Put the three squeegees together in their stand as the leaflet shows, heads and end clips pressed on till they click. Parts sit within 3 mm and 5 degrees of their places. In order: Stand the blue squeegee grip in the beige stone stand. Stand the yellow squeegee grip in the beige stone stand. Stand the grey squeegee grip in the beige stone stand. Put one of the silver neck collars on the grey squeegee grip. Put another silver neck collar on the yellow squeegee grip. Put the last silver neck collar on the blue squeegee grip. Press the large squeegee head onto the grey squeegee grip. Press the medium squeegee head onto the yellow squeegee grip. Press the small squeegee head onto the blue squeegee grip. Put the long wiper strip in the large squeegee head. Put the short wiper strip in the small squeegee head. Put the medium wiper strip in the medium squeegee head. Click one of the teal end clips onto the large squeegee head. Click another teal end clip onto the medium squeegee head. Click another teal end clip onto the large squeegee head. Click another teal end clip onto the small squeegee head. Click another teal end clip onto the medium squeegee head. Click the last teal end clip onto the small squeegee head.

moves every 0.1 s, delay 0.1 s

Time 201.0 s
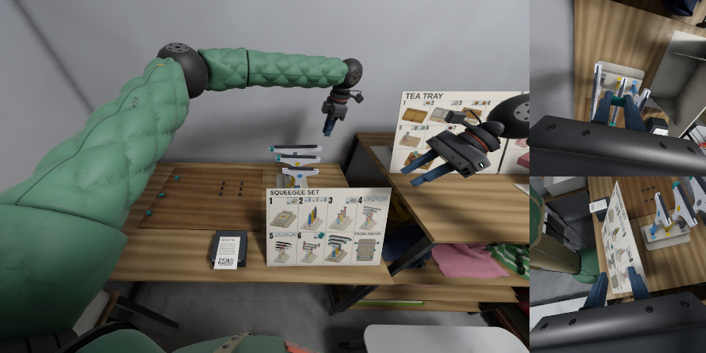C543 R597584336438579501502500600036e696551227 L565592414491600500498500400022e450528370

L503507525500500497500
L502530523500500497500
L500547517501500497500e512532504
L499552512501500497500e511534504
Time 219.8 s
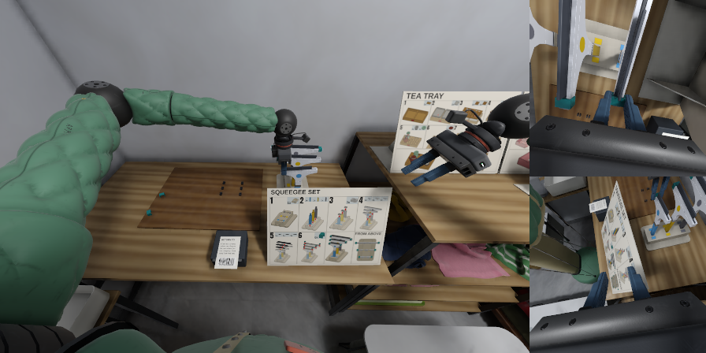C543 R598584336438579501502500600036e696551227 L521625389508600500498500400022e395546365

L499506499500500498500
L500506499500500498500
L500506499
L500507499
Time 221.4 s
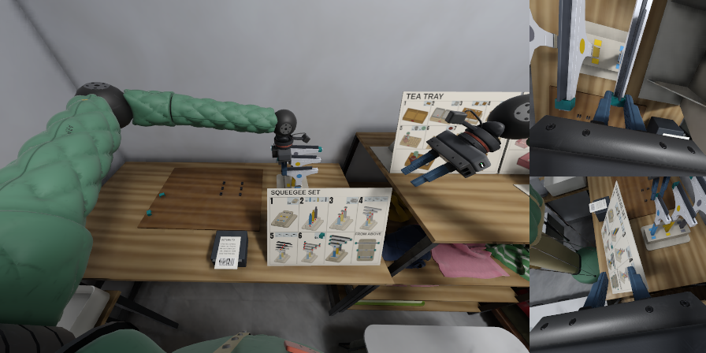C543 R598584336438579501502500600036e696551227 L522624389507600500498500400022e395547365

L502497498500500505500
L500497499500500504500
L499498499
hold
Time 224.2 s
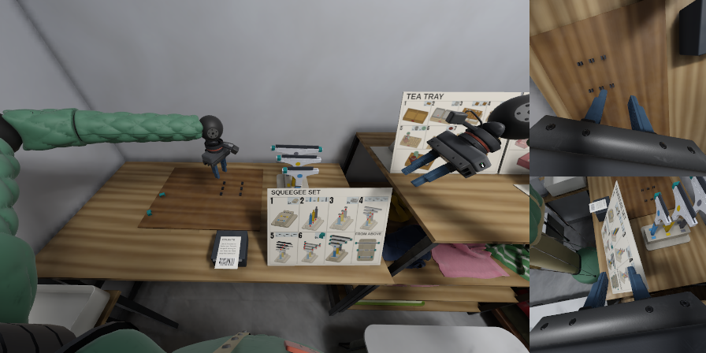C543 R599584336438579501502500600036e697551227 L454632393500600500451500413038e345549333

L439518503500512501500e475511471
L440516504501512501500e478508472
Re500498507 L439520503500513500500e478509471
L440518503500512500500e481509473
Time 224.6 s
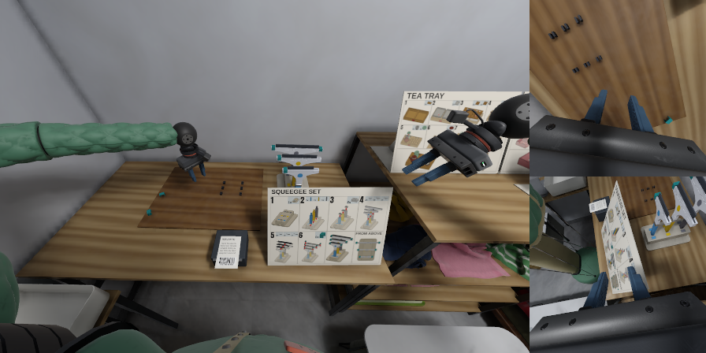C543 R599583336438579501502500600036e697551227 L425639396500600500434500425038e332551318

L439519503500512500500e483507474
L438521503501512500500e485508476
L440520504501512500500e488506479
L442521504500512501500
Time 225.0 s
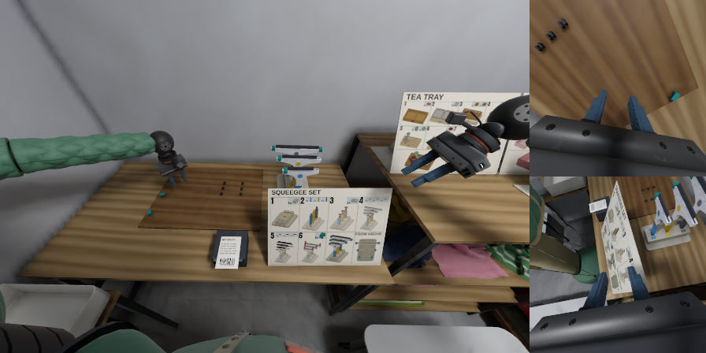C543 R599584337438579501502500600036e697551227 L399650398501600500421500438038e324555305

L445524503500512501500
L454523502501510500500
L463522501501508500500
L477516501500506501500
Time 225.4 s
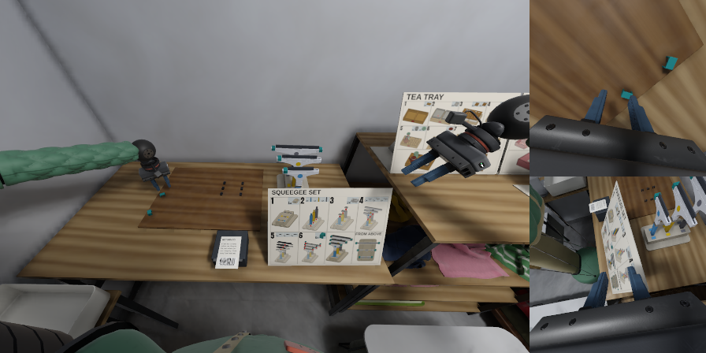C543 R599584337438579501502500600036e698551227 L377660399501600500412500452038e319558297

L488511500500503501500
L495506500
hold
hold
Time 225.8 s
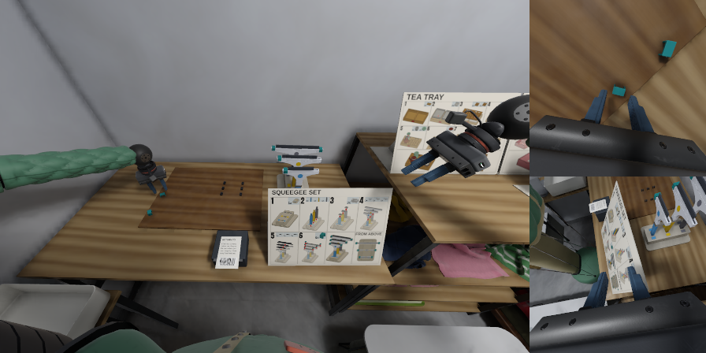C543 R599584337438579501502500600036e698551227 L372665400500600500410500455038e319560296

hold
hold
hold
L501498499
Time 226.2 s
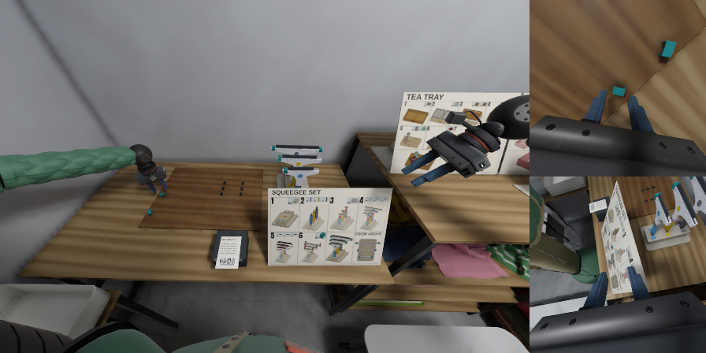C543 R599584337438579501502500600036e698551227 L372665400500600500411500455038e319560296

L502498499
hold
hold
hold
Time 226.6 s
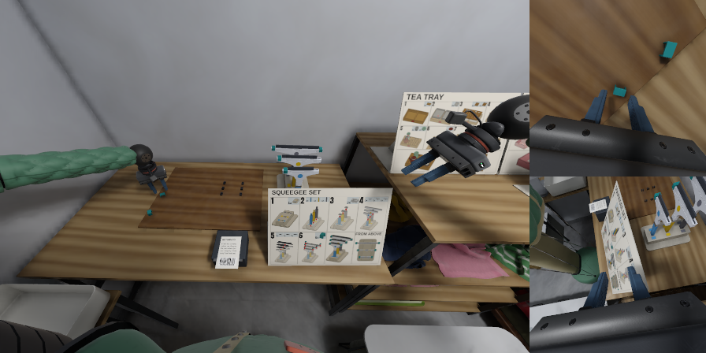C543 R599584337438579501502500600036e698551227 L372665400500600500411500455038e319560296

L500501499
L500504499500501500500e503498507
L500507499
L500509499501501500500
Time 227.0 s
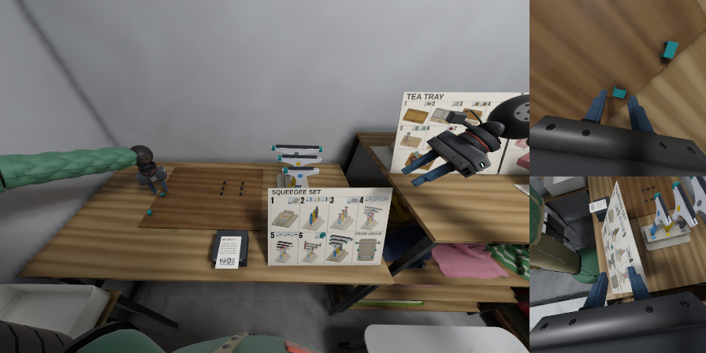C543 R599584337438579501502500600036e698551227 L372666400500600500410500456038e319559297

L500512498500502500500
L499511498
L500508499
L500505499
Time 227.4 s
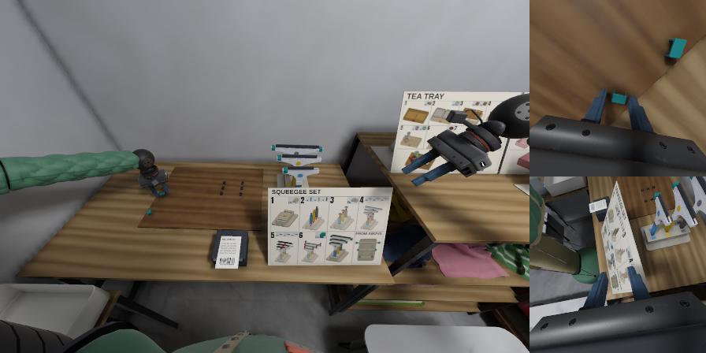C543 R599584337438579501502500600036e698551227 L372671399500600500409500458038e320560298

L500502499
hold
hold
L500498499501501500462
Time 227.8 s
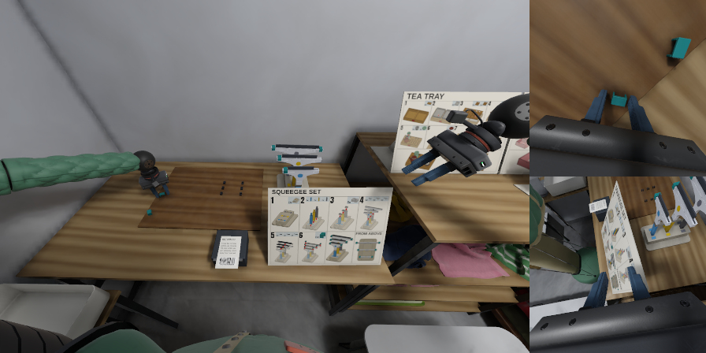C543 R599584337438579501502500600036e698551227 L372672399500600500409500458038e320561298

hold
L500498499500500500500
hold
hold
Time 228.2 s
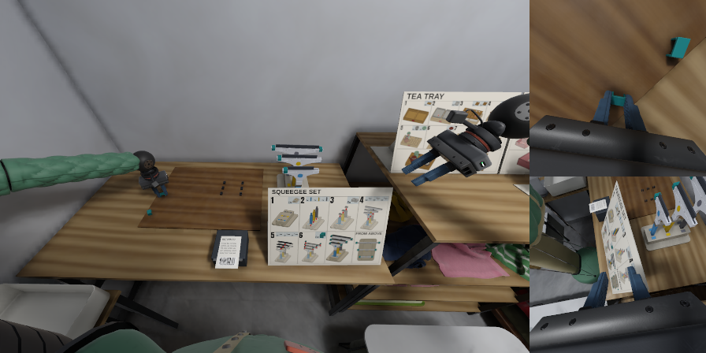C543 R599584337438579501502500600036e698551227 L372672399500600500409500458023e320561298

L501494499
L503489499
L510481499500498500500
L519475498500496500500
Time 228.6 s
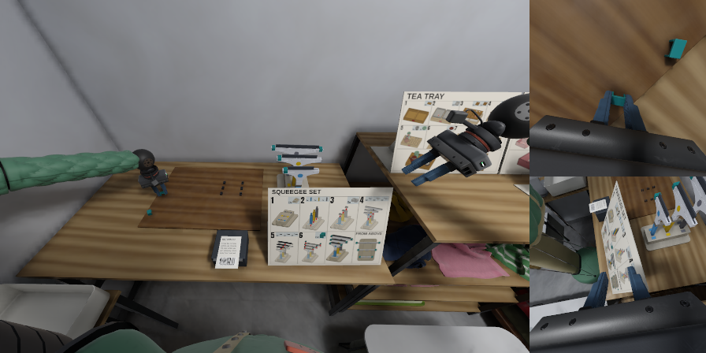C543 R599584337438579501502500600036e698551227 L373670399500600500409500458022e320560297

L531470497500494500500
L541467497500492500500e507490515
L550467496500491500500
L556468496500490499500
